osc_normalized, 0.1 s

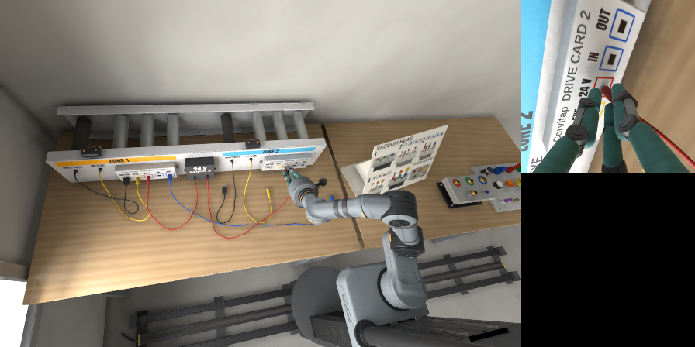R 573 318 76, 81 2 -59, -28 -87 -41, 15. Base. Camera 119 667 1004, 43 -21 -88, -15 -98 16

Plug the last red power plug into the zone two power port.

[0.022, -0.007, 0.001, 0.000, 0.000, 0.000, 1.00, 0.000, 0.000, 0.000]
